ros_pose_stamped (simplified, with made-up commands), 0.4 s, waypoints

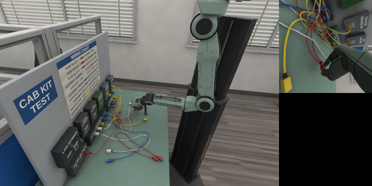R 189 -356 48, -46 -34 -82, 60 -80 0, 0, tips 17 42 148, 21 70 151, 8 54 76, -13 51 68. Base. Camera 738 468 816, -47 -70 -53, -84 54 4
pose: {position: {x: 0.1893, y: -0.3557, z: 0.0482}, orientation: {x: 0.906, y: 0.301, z: -0.283, w: 0.093}}
gripper: {position: 0.0004}
thumb: {thumb_x: 0.0174, thumb_y: 0.0423, thumb_z: 0.1483}
index: {index_x: 0.0215, index_y: 0.0699, index_z: 0.1506}
middle: {middle_x: 0.0080, middle_y: 0.0537, middle_z: 0.0764}
ring: {ring_x: -0.0135, ring_y: 0.0507, ring_z: 0.0683}
base: {forward: 0.0000, left: 0.0000, turn_left: 0.000}

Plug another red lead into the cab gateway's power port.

pose: {position: {x: 0.2342, y: -0.3518, z: 0.0999}, orientation: {x: 0.862, y: 0.419, z: -0.264, w: 0.107}}
gripper: {position: 0.0000}
thumb: {thumb_x: 0.0252, thumb_y: 0.0699, thumb_z: 0.1375}
index: {index_x: 0.0265, index_y: 0.0424, index_z: 0.1388}
middle: {middle_x: 0.0080, middle_y: 0.0542, middle_z: 0.0740}
ring: {ring_x: -0.0135, ring_y: 0.0521, ring_z: 0.0669}
